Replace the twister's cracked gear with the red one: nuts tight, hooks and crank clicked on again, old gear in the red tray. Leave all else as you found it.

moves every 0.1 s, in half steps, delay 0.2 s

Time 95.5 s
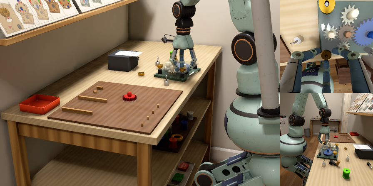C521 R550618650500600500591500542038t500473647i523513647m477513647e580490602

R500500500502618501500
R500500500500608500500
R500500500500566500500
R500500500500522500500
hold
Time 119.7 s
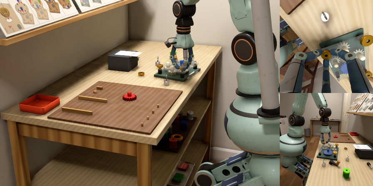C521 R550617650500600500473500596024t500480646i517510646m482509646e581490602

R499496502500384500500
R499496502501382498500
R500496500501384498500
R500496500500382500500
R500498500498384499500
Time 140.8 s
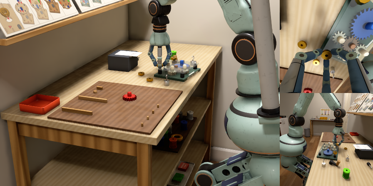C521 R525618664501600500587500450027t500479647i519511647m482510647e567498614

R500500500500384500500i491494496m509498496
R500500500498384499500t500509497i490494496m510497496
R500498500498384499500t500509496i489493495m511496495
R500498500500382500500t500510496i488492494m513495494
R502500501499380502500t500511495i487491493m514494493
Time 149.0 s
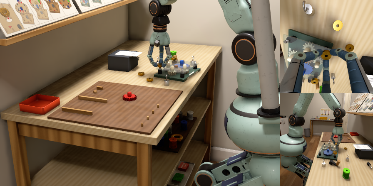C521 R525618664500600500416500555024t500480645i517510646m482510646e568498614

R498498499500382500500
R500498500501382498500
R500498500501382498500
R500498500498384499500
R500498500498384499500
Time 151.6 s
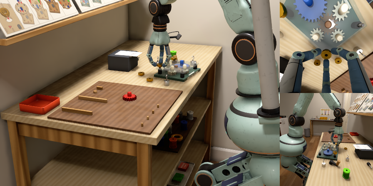C521 R525617664500600501469501405031t500476646i521511647m480511646e568498614

R500500500500618500500t500498501
R500500500500616500500
R500500500502616501500m499500500
R500500500502618501500
R500500500500618500500
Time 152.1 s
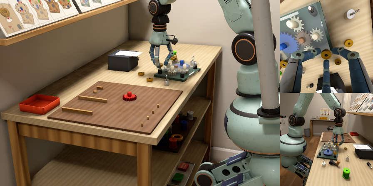C521 R525617664500600500401500487036t500474647i523513647m478513646e568498614

R500500500499618502500
R500500500502618501500
R500500500500616500500
R500500500500618500500
R500500500502616501500
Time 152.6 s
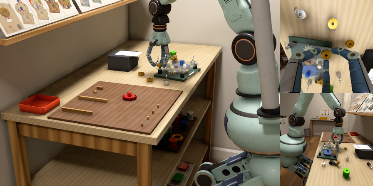C521 R525617664500600501444500583037t500473647i523513647m477513646e568498614

R500500500502616501500
R500500500500616500500
R500500500500618500500
R500500500502618501500
R500500500502618501500
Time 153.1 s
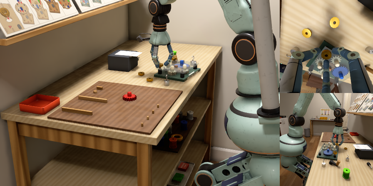C521 R525617664500600500550500586037t500473647i523513647m477513646e568498614

R501500498500616500500
R500500500500616500500
R500500500502618501500
R500500500502608501500
R500500500500568500500
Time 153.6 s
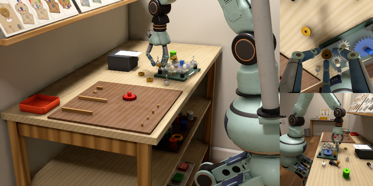C521 R525617664500600500600500491037t500473647i523513647m477513646e568498614

R500500500500522500500
hold
hold
hold
hold
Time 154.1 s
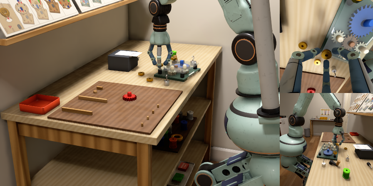C521 R525617664500600500582500443037t500473647i523513647m477513646e568498614

hold
R500502500
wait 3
R500500500500498500500t500506500i495498500m504498501
hold
R500500500500498500500t500506500i495498500m504498500
R500500500500496500500t500506500i495497500m506497500
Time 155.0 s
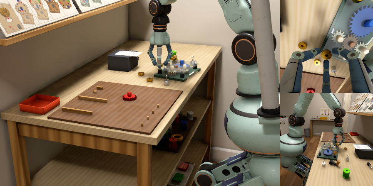C521 R525617664500600500582500443035t500475647i522512647m478513647e568498614

R500500500500488500500t500501499i499499499m506497499
R500500500500472500500t500503498i497498498m503498498
R500500500500436500500t500507497i492495496m508496496
R500500500500402500500t500510496i489492494m511495494
R500498500498386499500i489492495
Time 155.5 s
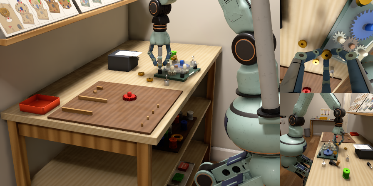C521 R525617664500600500588500453027t500479647i519512647m482510647e568498614

R500498500498384499500t500510496i488491494m513495494
R500498500500386500500t500511495i487490493m514494493
R500498500500382500500i487490493m515494493
R500498500500382500500t500511495
R500498500500384500500
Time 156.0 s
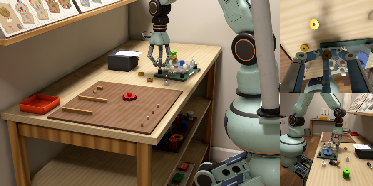C521 R525617664500600500586500552024t500481646i517511646m482509646e568498614

R500498500500382500500
R499498502498384499500
R499496502498384499500
R497496501500384500500
R498498499500382500500
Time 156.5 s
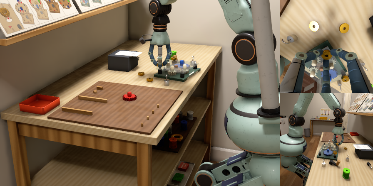C521 R525617664500600500491500600024t500481646i517511646m482509646e568498614

R498496499500382500500
R498496499500384500500i488490493m516495492
R498496499500382500500
R498496499500382500500
R498496499500384500500
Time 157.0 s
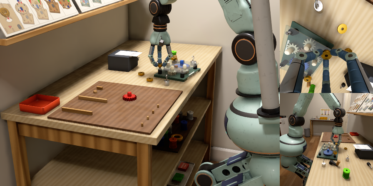C521 R525617664500600500407500536024t500481646i517511646m482509646e568498614

R498496499501382498500
R498496499501384498500
R498498499498382499500m514495494
R500498500498382499500
R501500498500384500500
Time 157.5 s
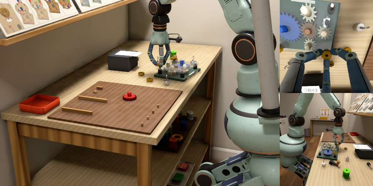C521 R525617664500600501427501432024t500480646i519510646m484510646e568498613

R501500498500392500500
R500500500500432500500
Ri485492493m512493494
hold
hold
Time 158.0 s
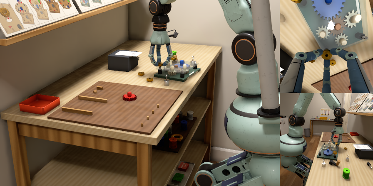C521 R525617664500600500514500401024t500481646i519510646m484511646e568498613

R498482499500506500500
R494468494500518500500
R481472485500548500500
R469484477500576500500
R464492474500592500500
